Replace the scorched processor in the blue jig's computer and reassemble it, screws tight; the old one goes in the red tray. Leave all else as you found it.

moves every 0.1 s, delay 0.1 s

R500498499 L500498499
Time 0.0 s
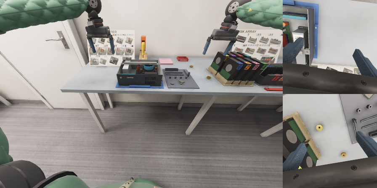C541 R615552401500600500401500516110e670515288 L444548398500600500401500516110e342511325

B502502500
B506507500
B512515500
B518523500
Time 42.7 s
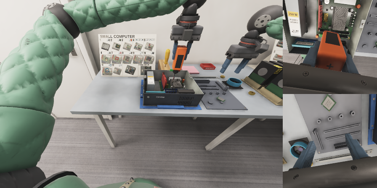C541 R617563362500600500400500504066e685522256 L545544362500600500599500484042e420508367

L498505499e502505502
L499506499
hold
L499507500
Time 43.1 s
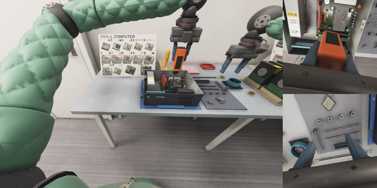C541 R617563362500600500400500504066e685522257 L545545363500600500599500484042e420507368

hold
hold
L499507499
hold
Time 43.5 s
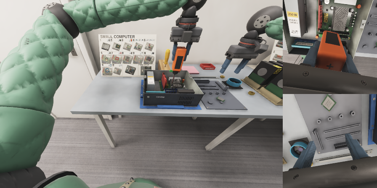C541 R617563362500600500400500504066e685522257 L545545363500600500599500484042e420508368

L499507499
hold
hold
L499507499
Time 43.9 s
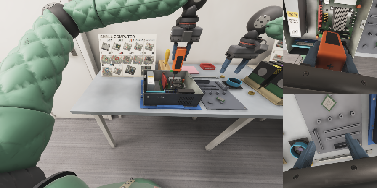C541 R617563362500600500400500504066e685522257 L545545363500600500599500484042e420507368

hold
L499507499
hold
L499506500
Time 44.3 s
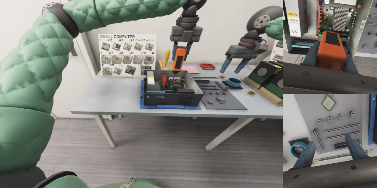C541 R617563362500600500400500504066e685522257 L545545363500600500599500484042e420507368

hold
hold
hold
hold
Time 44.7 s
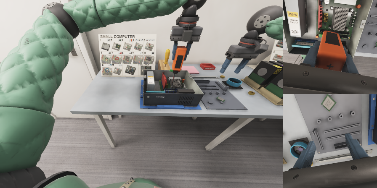C541 R617563362500600500400500504066e685522257 L545545363500600500599500484042e420507368

hold
L499507499
hold
hold
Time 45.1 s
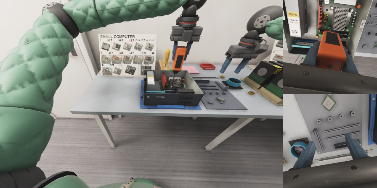C541 R617563362500600500400500504066e685522257 L545545363500600500599500484042e420507368

hold
hold
hold
hold
